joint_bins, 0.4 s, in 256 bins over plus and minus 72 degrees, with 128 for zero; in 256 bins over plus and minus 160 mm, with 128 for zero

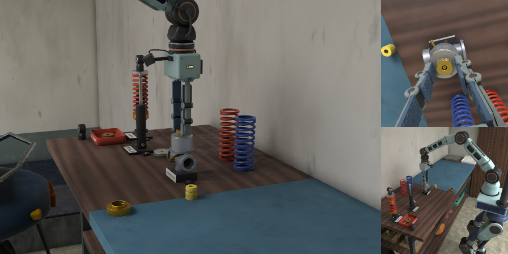R joints 3 44 5 76 -4 60 -1, 626 -2 141, 0 0 -100, -5 100 0, 37. Torso joints 351. Base. Camera 173 -1177 441, 37 90 -24, 93 -37 1

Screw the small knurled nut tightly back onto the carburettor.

128 128 128 128 128 128 127 0 128 128 128 128
